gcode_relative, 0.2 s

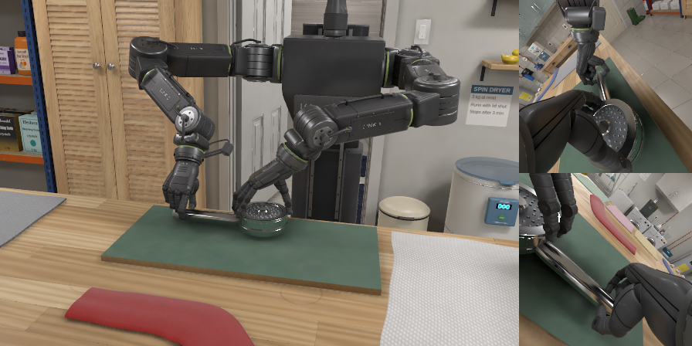R 537 -277 20, 0 0 -100, 100 -5 0, 12, tips 14 22 91, 15 54 92, 6 38 53, -9 36 47, -18 35 43. L 543 -110 52, 0 3 -100, -13 99 3, 81, tips 14 9 103, 18 -95 100, 3 -95 102, -11 -92 101, -23 -88 86. Camera 1423 20 446, -93 -15 -33, -17 99 2

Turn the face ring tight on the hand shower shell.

T1 G91 G1 X0.1 Y0.0 Z0.0 A0.0 B0.0 C0.0 S0.0
T2 G91 G1 X0.2 Y0.8 Z0.4 A-0.2 B0.1 C-7.5 S79.0
T2 M100 (thumb) 2.1 20.6 -2.3
T2 M100 (index) 1.3 -14.6 -4.5
T2 M100 (middle) -1.5 -11.0 -2.8
T2 M100 (ring) -1.2 -4.1 -1.8
T2 M100 (little) 0.3 1.5 0.8
